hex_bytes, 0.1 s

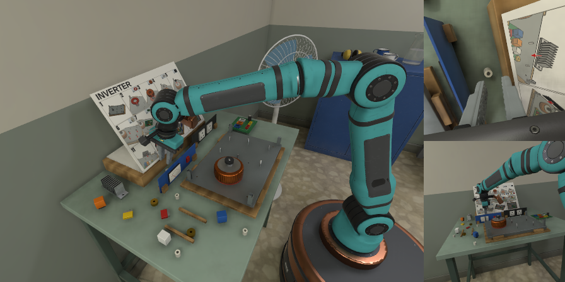R -175 495 590, -18 98 10, -86 -20 47, 22. Base. Camera 1385, -1 58 82, 100 1 0

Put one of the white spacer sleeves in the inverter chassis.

8007E3885800800800CD0800800800
